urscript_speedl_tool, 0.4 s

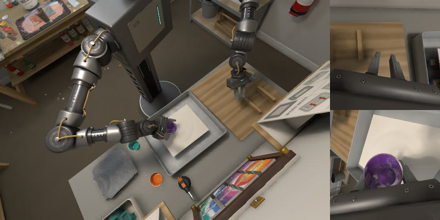R -68 789 217, 58 78 24, -22 43 -88, 59. L 304 771 367, 20 82 -54, -94 0 -35, 24. Base. Camera 915, -13 92 37, 99 14 0

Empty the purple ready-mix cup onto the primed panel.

speedl(in_tool([-0.051, 0.158, -0.094, -0.03, 0.12, -0.56]), a=5) # right
rq_move(121) # right
speedl(in_tool([0.000, 0.000, 0.000, 0.00, 0.00, 0.00]), a=5) # left
rq_move(200) # left
set_base([0.000, 0.000, 0.000])
